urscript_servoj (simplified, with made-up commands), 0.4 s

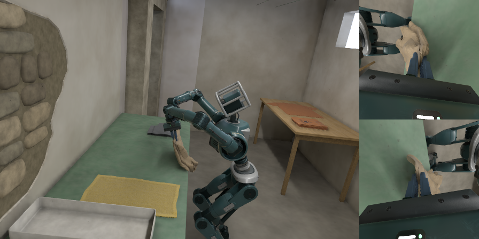R joints 130 28 -115 93 -42 94 -31, 396 -118 194, -28 1 -96, -96 4 28, 7. L joints 130 22 -117 87 -40 94 141, 410 97 194, -28 2 -96, 96 -5 -28, 7. Torso joints 258. Base. Camera 428 1711 866, -2 -95 -31, -100 -1 10
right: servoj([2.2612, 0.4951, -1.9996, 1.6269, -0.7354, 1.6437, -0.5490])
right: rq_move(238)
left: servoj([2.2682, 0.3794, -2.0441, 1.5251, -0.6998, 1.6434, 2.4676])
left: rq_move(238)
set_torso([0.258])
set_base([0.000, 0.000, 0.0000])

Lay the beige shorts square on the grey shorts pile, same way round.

right: servoj([2.2411, 0.4870, -2.0034, 1.6018, -0.7518, 1.6392, -0.5656])
right: rq_move(243)
left: servoj([2.2521, 0.3723, -2.0484, 1.5037, -0.7143, 1.6345, 2.4528])
left: rq_move(245)
